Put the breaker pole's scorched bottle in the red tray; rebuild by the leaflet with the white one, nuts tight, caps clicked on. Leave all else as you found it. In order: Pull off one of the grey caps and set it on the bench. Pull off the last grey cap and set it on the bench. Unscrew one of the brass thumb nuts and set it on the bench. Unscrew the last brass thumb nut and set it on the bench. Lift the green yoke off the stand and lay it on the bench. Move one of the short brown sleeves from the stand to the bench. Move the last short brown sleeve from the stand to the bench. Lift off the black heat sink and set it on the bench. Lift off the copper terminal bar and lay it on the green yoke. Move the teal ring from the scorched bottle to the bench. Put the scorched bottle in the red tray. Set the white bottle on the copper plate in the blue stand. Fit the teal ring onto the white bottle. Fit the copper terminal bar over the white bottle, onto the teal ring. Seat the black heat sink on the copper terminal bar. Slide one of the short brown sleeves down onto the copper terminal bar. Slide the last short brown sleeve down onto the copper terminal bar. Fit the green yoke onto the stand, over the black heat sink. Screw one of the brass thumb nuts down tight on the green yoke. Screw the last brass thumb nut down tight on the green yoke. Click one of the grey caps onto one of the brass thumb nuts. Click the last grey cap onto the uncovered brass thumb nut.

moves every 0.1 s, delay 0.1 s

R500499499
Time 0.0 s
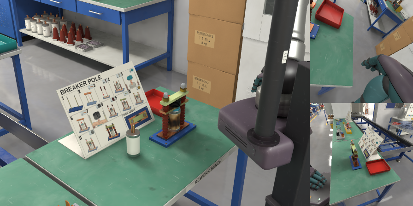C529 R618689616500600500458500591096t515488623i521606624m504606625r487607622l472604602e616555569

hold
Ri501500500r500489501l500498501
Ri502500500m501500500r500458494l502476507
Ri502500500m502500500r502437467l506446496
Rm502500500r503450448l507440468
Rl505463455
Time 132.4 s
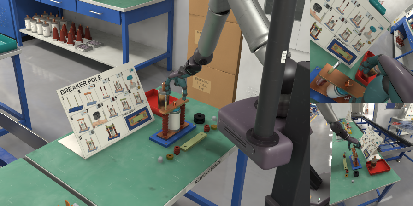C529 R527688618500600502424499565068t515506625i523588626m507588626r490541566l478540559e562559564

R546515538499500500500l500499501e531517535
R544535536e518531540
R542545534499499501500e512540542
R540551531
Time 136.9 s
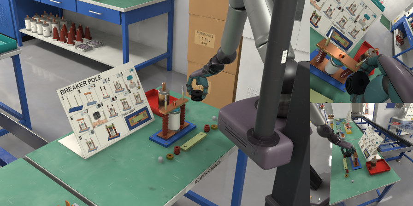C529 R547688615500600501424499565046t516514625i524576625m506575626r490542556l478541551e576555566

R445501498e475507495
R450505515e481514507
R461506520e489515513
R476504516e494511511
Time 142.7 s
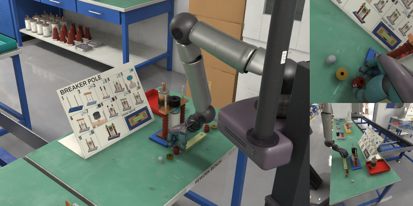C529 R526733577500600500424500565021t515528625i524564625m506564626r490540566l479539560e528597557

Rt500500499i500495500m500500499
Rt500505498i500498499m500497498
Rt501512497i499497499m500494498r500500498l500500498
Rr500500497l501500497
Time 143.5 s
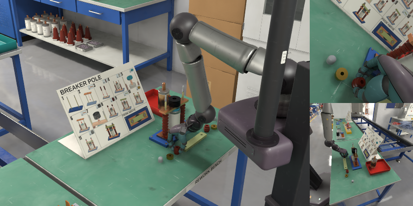C529 R526733577500600500424500565018t515529624i524562625m507563626r490540562l479539556e528597557

R500476502r500500497l500500498
R498461505
R496449509r500501497l500501498
R495441513
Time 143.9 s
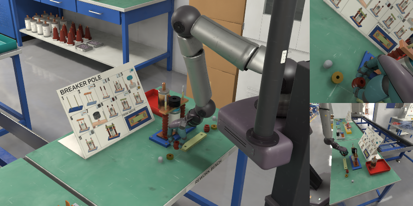C529 R526725578500600500424500565018t515529624i523562625m507562625r490540559l479540553e529590556

R495437515
R494435517r500501499l500501499
R494435518
R492436519
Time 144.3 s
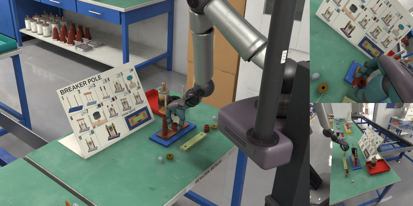C529 R523705583500600500424500565018t515529624i523562625m507562625r490541557l478541552e540570552

R491438522r499501499l500501499
R488440527
R487445532
R485451537
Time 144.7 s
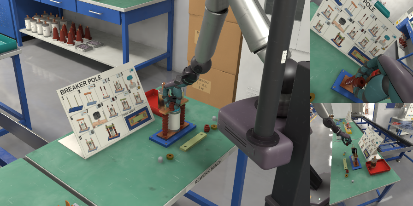C529 R520685591500600500424500565018t515529624i523562625m507562625r490542556l478542551e556553548

R486461536
R488472531
R492483521
R496491511
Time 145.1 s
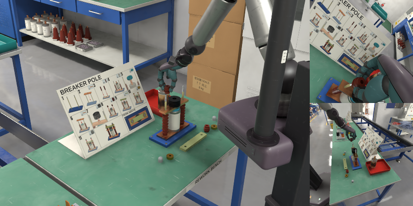C529 R515673602500600500424500565018t515529624i523562625m507562625r489542556l478542551e571547552

hold
hold
hold
hold
R502508499
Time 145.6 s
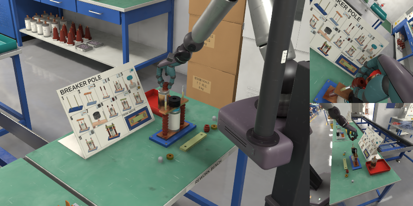C529 R514672604500600500424500565018t515529624i523562625m507562625r489542556l478542551e574547554

R502515499
R502519499
R501517499
R502517499
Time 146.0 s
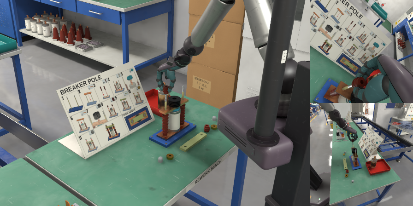C529 R514676604500600500424500565018t515529624i523562625m507562625r489542556l478542551e571549555

R502517499
R502518500e480512502
R501517500
R501515499
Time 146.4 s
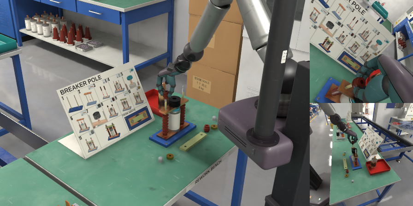C529 R514682604500600500424500565018t515529624i523562625m507562625r489542556l478542551e565552556

R501512499
hold
hold
Rt501514496i500495498m499492497r500501500
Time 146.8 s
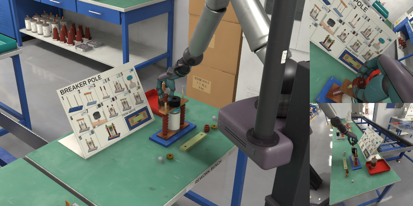C529 R514685604500600500424500565018t515529624i523562625m507562625r489542556l478542551e560555556

R501502500t501515496i500494498m499491497
Rt501517495i499493498m499491496
hold
Rt501512497i499496499m500493497
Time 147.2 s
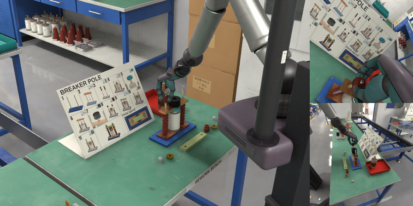C529 R514686604500600500424500565018t515529624i524562625m506562625r490543556l478542551e560555557

hold
R502498499
hold
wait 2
R502508499
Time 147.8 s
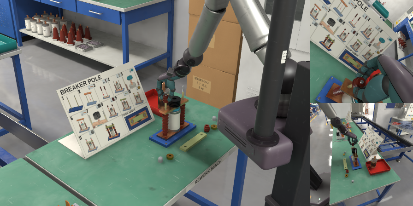C529 R514686604500600500424500565018t516529624i524562625m506562625r490543556l478542551e560555556

R502516499
R501523499
R501524499t500509498i499497499m500495498
R502519500t500503499i500499499m500498499
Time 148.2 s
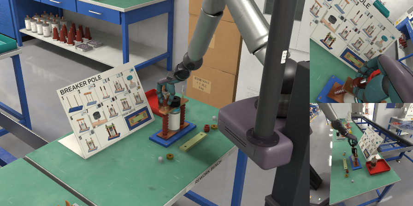C529 R514691604500600500424500565018t516529624i524562625m506562625r490543556l478542551e557558557

R502512499t500499500i500501500m500501500
Rt500497500i500503500m500503500
Rt500495500i500505500m500505500
Rt500490500i500511500m500511500r500498503l501498503
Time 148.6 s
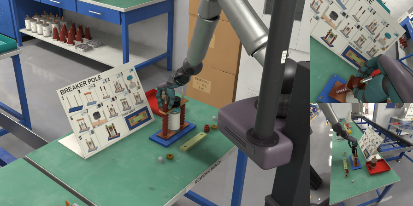C529 R514695603500600500424500565023t515527624i524565625m506565625r490543556l478542551e553562559

Rt500493500i500508500m500509500r501497504l501497504
Rt500497500m500505500r500500505l500499504
Rr500500503l500499502
Rr500500502l500500502
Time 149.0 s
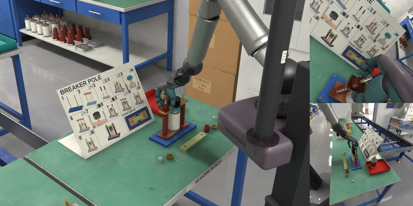C529 R515695603500600500424500565040t515519624i524573625m506574625r490541561l478540555e553562559

R501500500r500500502
Rr500500503l501500502
Rr500500502
Rr500500502l500500502
R501499500l500500502
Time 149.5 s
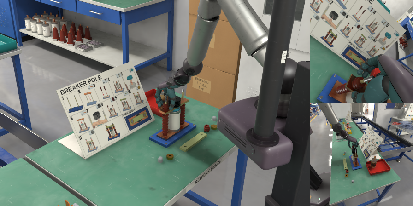C529 R514696604500600500424500565039t515520624i524574625m506574625r490541564l479539558e553562559

Rr500499501
Rr500499501
hold
R501495500
R502488500
R504475500
R507460501
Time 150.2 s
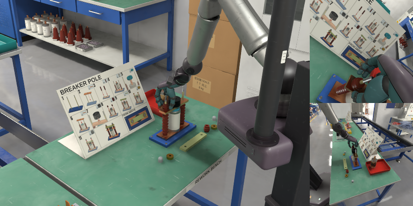C529 R514694604500600500424500565039t515520624i524574625m506574625r490540566l478539559e554561559

R515450504
R527448509
R541461514
R553481518
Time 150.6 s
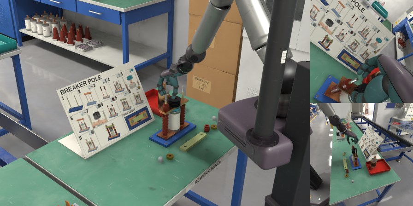C529 R518681605500600500424500565039t515520624i524574625m506574625r490540566l478539559e567551557

R557505519
R556524519
R551538517
R546548515e497529536
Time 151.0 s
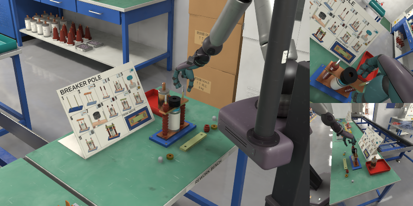C529 R535678611500600500424500565039t515520624i524574625m506574625r490540566l478539559e584550562

R541553513
R537556512
R535558511
R534559511
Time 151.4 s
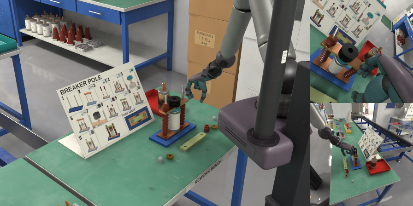C529 R549695616500600500424500564039t515520624i524574625m506574625r490540566l478539559e584560575

R532559510
R528558509
R522552506
R514541503
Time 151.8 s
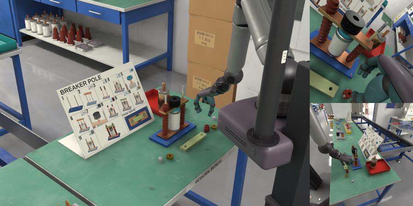C529 R559714619500600500424500565039t515520624i524574625m506574625r490540566l478539559e584576587

R507527501
R503514500
hold
hold
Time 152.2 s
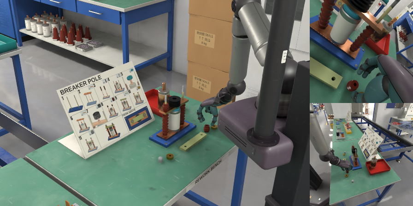C529 R562725620500600500424500565039t515520624i524574625m506574625r490540566l478539559e584587593

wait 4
R500499499
hold
hold
R500505499
R500511499
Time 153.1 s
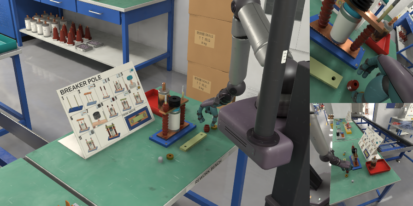C529 R562726620500600500424500565039t515520624i524574625m506574625r490540566l478539559e584587593

R500516499
R500517499t500505500i500496500m500495500
R501514499
R501510499t500505500i500496500m500495500
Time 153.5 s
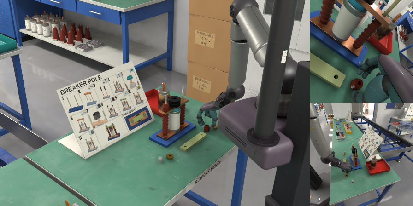C529 R562731620500600500424500565034t515522624i524571625m506571625r490540566l478539559e583591594

R501505499t499504500i500496500m500495500
Rt499504500i500496500m500495500
Rt500504500i500496500m500495500
Rt500505500i500496500m500495500
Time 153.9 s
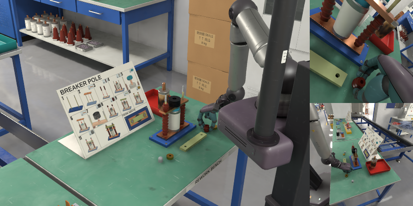C529 R562733620500600500424500565023t515527624i524566625m506565625r490540566l478539559e583594595

Rt500502500i500496500m500498500
Rt500499499i500496500m500500499
Rt500505499i500499500m500497499
Rt501512497i499497499m500494498r500500498l501500499
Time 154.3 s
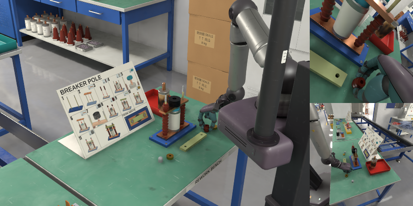C529 R562733620500600500424500565021t515527624i524563625m506564625r490540566l478539559e583594595

Rt501515497i499496499m500493498r500500497l501500497
Ri499495498
R500496499r500500497l501500497
R500490499m500493497r500500497
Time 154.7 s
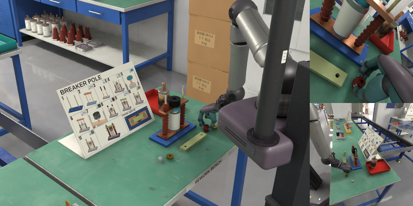C529 R562733620500600500424500565018t515530625i524563625m506563626r490540562l479539556e583594595

R498477500l500500498
R495461501r500500497l500500498
R490448502
R486440502r500501497l500501498e503446473
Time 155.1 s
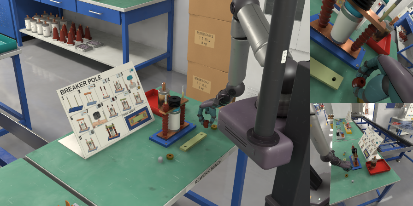C529 R561725621500600500424500565018t515530625i524563625m507563625r490540559l479540554e583588593

R483437502
R482436503
R481436503r499501499l500501499
R479436504
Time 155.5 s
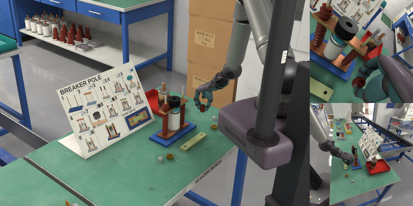C529 R555702622500600500424500565018t515530625i524563625m507563625r490541557l479541552e586567581

R476438505
R471440506r500502499l500501499e523467471
R466445507e513474474
R461451508e490479474
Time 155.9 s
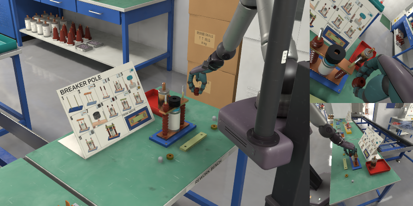C529 R547685623500600500424500564018t515530625i524563625m507563625r490542556l478542551e591557573

R462461508e474485476
R468473506
R479484504
R489492502
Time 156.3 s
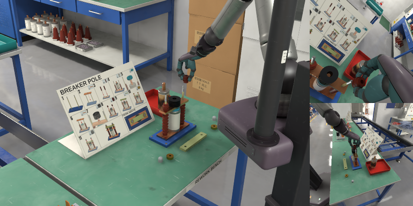C529 R536673626500600500424500564018t515530625i524563625m507563625r490543556l478542551e586551565

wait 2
R501499499
hold
R501500499
R502507498
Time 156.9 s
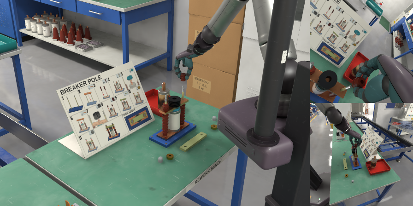C529 R534672627500600500424500565018t515530625i524563625m507563625r490543556l478542551e583551563

R503515498
R503519498
R502518499
R502517499
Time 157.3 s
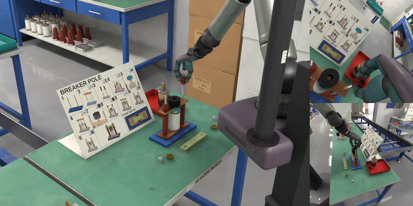C529 R534676626500600500424500565018t515530625i524563625m507563625r490543556l478542551e586553567

R502517499
R501518498
R501518499e498512512
R500515499e490509507
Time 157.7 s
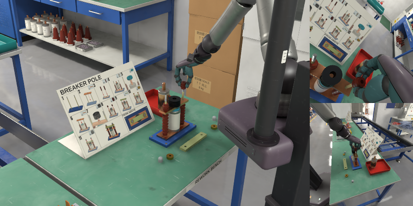C529 R534682626500600500424500565018t515530625i524563625m507563625r490543556l478542551e590557573

R501512499e489507505
R501507499e490504502
Re494502501
Rt501514496m499492497
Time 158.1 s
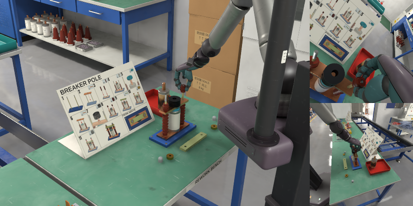C529 R534685626500600500424500565018t515530625i524563625m507563625r490543556l478542551e587559575

Rt501516495m499491496
Rt502518494i499494498m499490496
hold
Rt501517495
R501500500
R502499500
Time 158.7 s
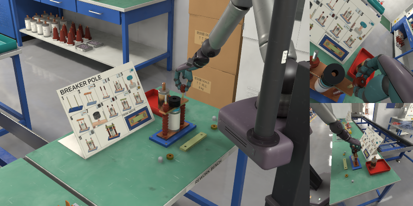C529 R534685626500600500424500565018t515530624i524563625m506563625r490543556l478542551e587559575

hold
R502499500t501514496i499495499m500491497
Rt500512497i500496500m500493498
R501500499
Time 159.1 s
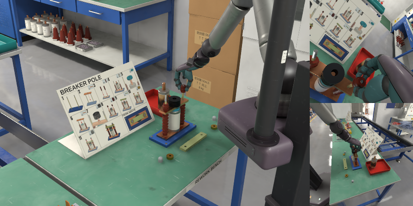C529 R534686626500600500424500565018t515530624i524563625m506563625r490543556l478542551e588559575

R500501499i499495499m500492497
hold
R500501499
hold
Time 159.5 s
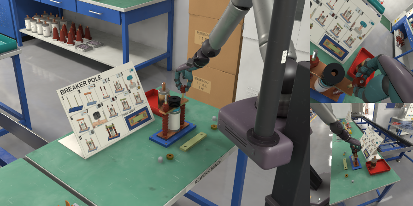C529 R534686626500600500424500565018t515530625i524563626m506563626r490543556l478542551e587559575

hold
hold
R501508498
R501517499
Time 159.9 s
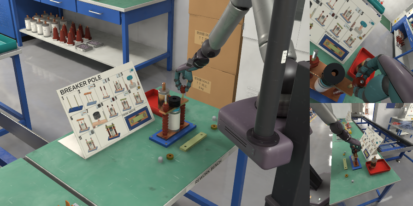C529 R534686626500600500424500565018t515530625i524563626m506563626r490543556l478542551e586560575

R501524499
R501525500t500509498i500497499m500494498
R501519499t500503499i500499499m500498499
R501512499t500499500i500501500m500501500
